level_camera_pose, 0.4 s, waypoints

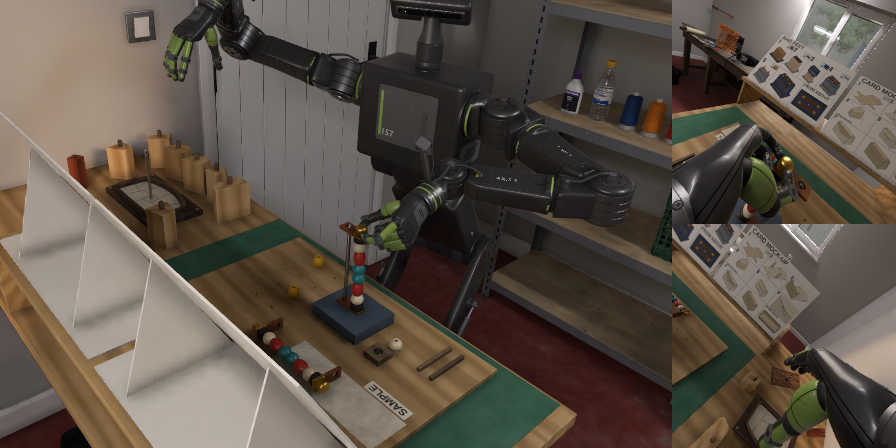R -289 415 1391, 0 100 0, -61 0 -79, 96, tips 15 -12 123, 21 106 124, 4 106 125, -13 107 122, -28 104 102. L 71 597 1004, -90 43 -2, -2 1 100, 8, tips 19 -31 108, 18 -64 107, 7 -44 64, -10 -41 58, -22 -40 53. Base. Camera 817, 2 50 87, 100 -5 0
R428604598500600500439500421096t500500500i500500500m500500500r500500500l500500500 L518649501410543498498501600008t500500500i500500500m500500500r500500500l500500500 B500500500

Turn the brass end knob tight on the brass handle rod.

L518650502413544521524501597000t502476484i505521487m500499499r500499499l500499499
